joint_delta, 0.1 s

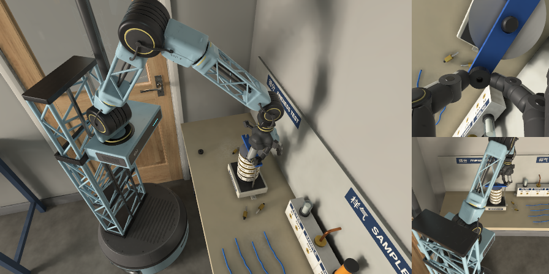R joints 16 30 27 106 -18 48 -35, 694 50 266, 0 0 -100, 58 81 0, 22, tips 0 -26 176, 30 102 174, 0 20 177, -30 94 176. Torso joints 570. Base. Camera 690 -664 1093, -21 67 -71, 96 28 -2

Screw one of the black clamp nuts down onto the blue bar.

R449489437501542496714485t500516495i500506496m500483493r500500500 B500500500
